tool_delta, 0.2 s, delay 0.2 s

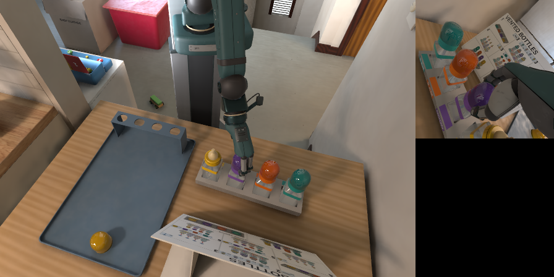R 113 660 408, 2 100 -1, 19 -1 -98, 48, tips 14 15 124, 22 78 125, 4 78 125. Base. Camera 812, 1 80 60, 100 -2 0

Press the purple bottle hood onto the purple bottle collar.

R501500498501500500485t504539488i499474494m501486497 B500500500
